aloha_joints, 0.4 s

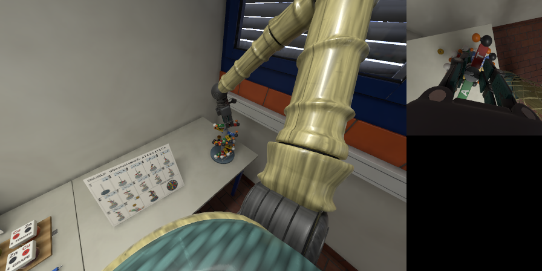R joints 161 41 -19 116 -69 -53 -39, 514 -634 312, -17 -30 -94, -86 51 -1, 33. Torso joints 786. Base. Head -42 43. Camera 112 -56 840, 54 -49 -68, -67 -74 0
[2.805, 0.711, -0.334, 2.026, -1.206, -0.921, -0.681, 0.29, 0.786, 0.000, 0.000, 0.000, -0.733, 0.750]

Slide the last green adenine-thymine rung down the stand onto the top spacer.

[2.771, 0.714, -0.332, 2.025, -1.223, -0.893, -0.661, 0.20, 0.786, 0.000, 0.000, 0.000, -0.732, 0.750]
